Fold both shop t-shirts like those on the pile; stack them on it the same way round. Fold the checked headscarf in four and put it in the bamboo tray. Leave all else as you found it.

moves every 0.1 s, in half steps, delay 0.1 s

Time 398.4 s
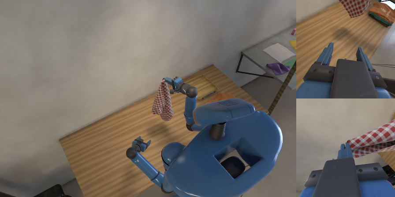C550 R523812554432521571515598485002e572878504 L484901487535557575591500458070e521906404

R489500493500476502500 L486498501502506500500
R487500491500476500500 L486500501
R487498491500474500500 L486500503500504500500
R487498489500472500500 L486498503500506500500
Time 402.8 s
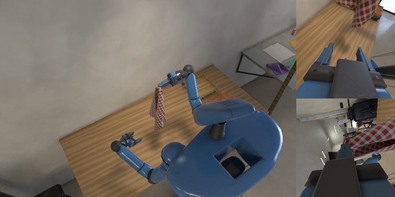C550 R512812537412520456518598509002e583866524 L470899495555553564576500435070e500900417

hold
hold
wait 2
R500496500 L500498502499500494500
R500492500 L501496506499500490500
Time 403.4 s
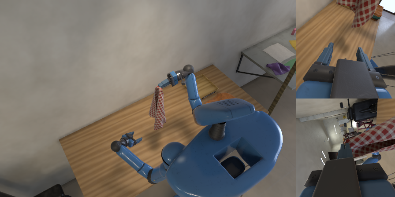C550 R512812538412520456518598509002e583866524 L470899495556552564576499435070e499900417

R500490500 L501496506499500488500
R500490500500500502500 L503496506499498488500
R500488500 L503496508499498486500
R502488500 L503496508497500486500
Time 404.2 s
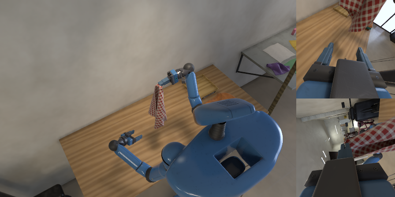C550 R512807538412519456517598508002e583864525 L471898499564542564575482437070e497899419

R500484500500500502500 L505490512496498478500
R500482498498500504500 L507490513498498476500
R502480498 L508490515498498476500
R502478500 L508488515498498474500
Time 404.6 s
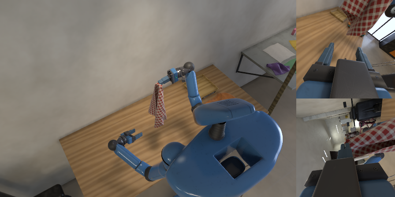C550 R511803537412517456515599507002e582862526 L473896502570532564572467438067e496898421

R502478500498500502500 L510486517495498472500
R500478500 L510486517495498472500
R500476500500500504500 L512486517497498470500
R500474498500500504500 L514486519497498468500
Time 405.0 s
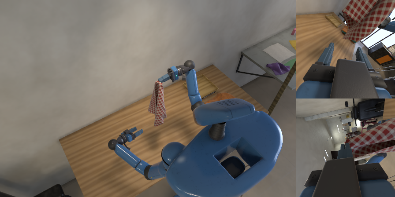C550 R512798538412516456514599507002e582859528 L474893505574519564564451440067e495897422

R500474498498500502500 L514484519495498468500
R502474500498500502500 L516482519495498468497
R502474500498500504500 L516482519495498466500
R500474500498500504500 L518482518495498466500
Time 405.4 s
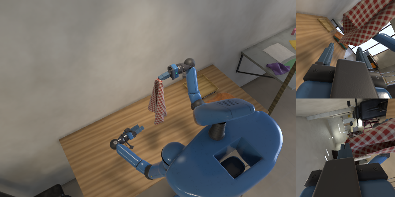C550 R512793538411513456512599506002e581856530 L478889510576502565550435443067e496897423

R500474500498500502500 L518480518497502468500
R502474498498500502500 L518480516499506468500
R500474498 L520480516499508470500
R500474500498500502500 L520480518499510470500
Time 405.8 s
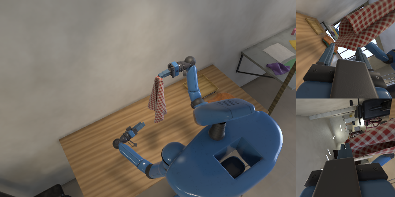C550 R512788537411511455510599505002e581852531 L482885514576485563531423444064e497898425

R500476500 L520478518501512472500
R500478500500500502500 L522478518501512474497
R500478500500500504500 L522478518501512474497
R502478500 L520480516501510474500
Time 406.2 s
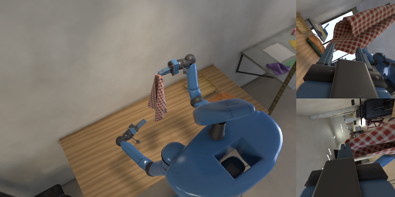C550 R511782538411510455509600504002e580849532 L486881518577468556509419442064e498897428

R502480498 L517480514500510476500
R502480498 L517480514500510480500
R500482498 L517482514500508482500
R500484500498500502500 L517484512500508482500
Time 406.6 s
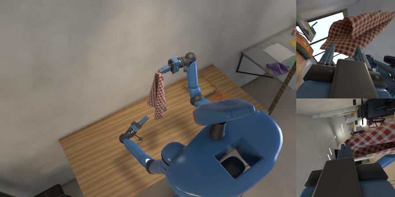C550 R512778538411509455508600504002e579846533 L490876522574455550490419442061e499896432

R500486500 L515484511500508482500
R502486500 L513484511500506484500
R502486498 L513486511501506486500
R500488498 L513486509501506486500
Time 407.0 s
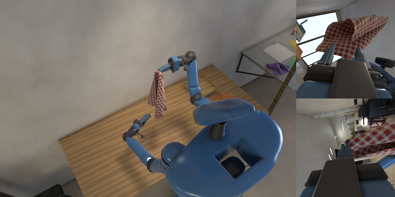C550 R512775538411508455507600503002e579843534 L493873524570445546477422442061e500895434

R500490498 L513488509499506488500
R500490500 L511488509499504488500
R500488500 L511488507501504488500
R502490500 L511490505501504490500
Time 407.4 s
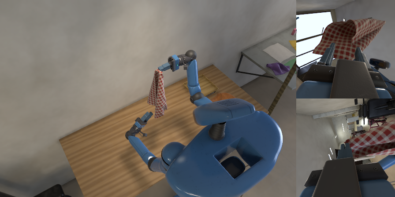C550 R511773538411508455507600503002e579841535 L496870526566439543467424444061e502895436

hold
R500498498 L502498502
hold
R500498498500500502500
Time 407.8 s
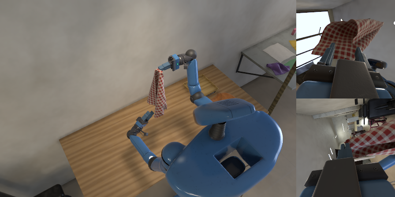C550 R512772538411508455507600503002e579840535 L497869527565437542464426444061e503895436

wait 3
R500500500
R500500500
hold
hold
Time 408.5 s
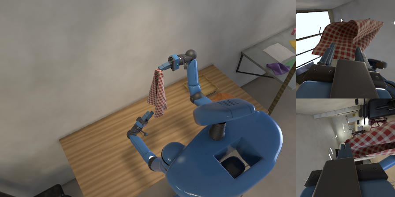C550 R512772538411507455506600503002e579841535 L497869527565437542464426444061e503895437

hold
L506494499
L512490499
L516486498
L518482500
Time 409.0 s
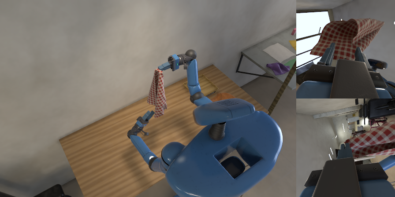C550 R512772538411507455506600503002e579841535 L498868527565437542464426444061e503895436

L520476500
L518472498
L510468499
L504466500
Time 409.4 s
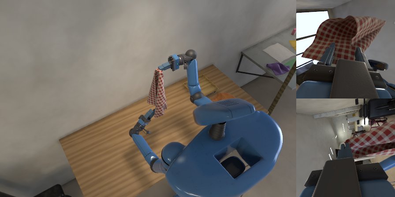C550 R512772538411507455506600503002e579841535 L502863527565437542464426444061e506897434

L504466498
L502466498
L502470498
L500472498
